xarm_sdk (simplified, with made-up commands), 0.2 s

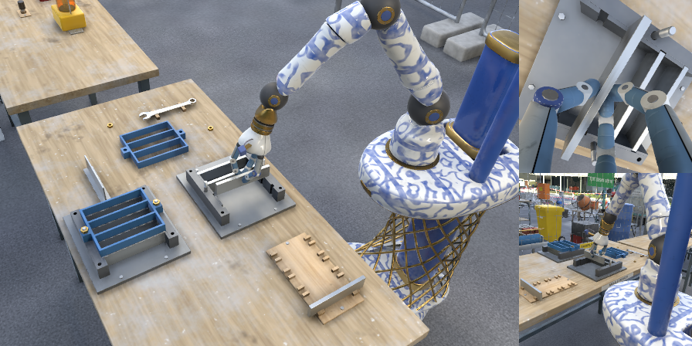R 570 -80 98, 33 7 -94, 19 -98 -1, 5, tips 0 -15 147, 5 5 144, -7 5 144. Base. Camera 935 849 1031, -30 -67 -68, -93 36 5
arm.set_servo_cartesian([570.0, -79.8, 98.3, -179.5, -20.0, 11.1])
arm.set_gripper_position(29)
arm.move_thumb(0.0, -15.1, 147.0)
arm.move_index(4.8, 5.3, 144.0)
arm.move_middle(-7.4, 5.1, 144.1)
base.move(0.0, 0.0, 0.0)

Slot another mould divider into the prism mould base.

arm.set_servo_cartesian([573.0, -94.1, 93.4, -179.6, -20.2, 11.0])
arm.set_gripper_position(0)
arm.move_thumb(0.0, 4.2, 136.0)
arm.move_index(-0.8, -8.7, 137.5)
arm.move_middle(-0.8, -5.9, 138.0)
